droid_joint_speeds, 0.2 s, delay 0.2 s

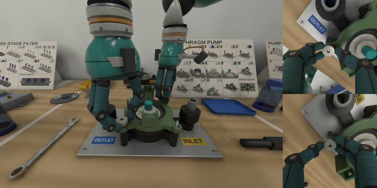R joints 101 45 -90 94 -82 75 100, 476 -80 85, 1 1 -100, -84 54 0, 21, tips 0 -20 146, 12 17 146, -12 17 147. L joints 103 44 -88 115 -86 74 44, 361 40 85, 0 -1 -100, 68 -73 1, 21, tips 0 19 146, 12 -20 147, -12 -19 147. Torso joints 479. Base. Head 0 25. Camera 200 0 216, 91 0 -42, 0 -100 0

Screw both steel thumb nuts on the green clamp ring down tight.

[-0.10, 0.01, 0.13, 0.02, -0.08, 0.05, -2.15, 0.79, 0.000, 0.000, 0.000, 0.000, 0.005, 0.000, 0.000, 0.012, 0.000, 0.02, 0.00, -0.04, -0.02, 0.02, -0.04, 2.15, 0.79, 0.000, 0.005, 0.000, 0.000, 0.006, 0.000, 0.000, 0.000, 0.000, 0.001, 0.000, 0.000, 0.00, 0.00, 0.00]
